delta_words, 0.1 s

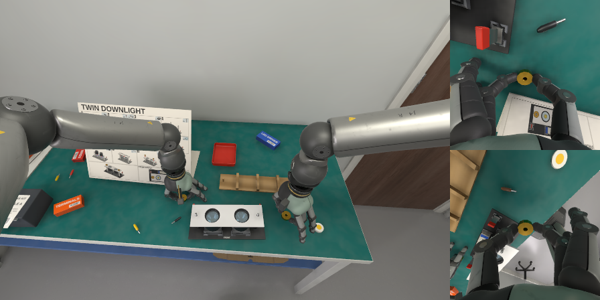R 187 617 290, 1 100 0, 63 0 -78, 22, tips 0 -20 145, 23 78 145, 0 20 147, -23 78 145. L -156 712 402, 0 100 -1, -99 0 -17, 22, tips 0 20 145, 23 -79 144, 0 -19 146, -23 -86 142. Base. Head 0 48. Camera 1530, 0 75 67, 100 0 0

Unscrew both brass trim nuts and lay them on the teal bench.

R right 4 down 18 cw 15 close 15t500510496i500500500m500485495r500501500 L up 1 tipaway 0 close 15t500489496i500500500m500516494r500497498 B500500500 E500500
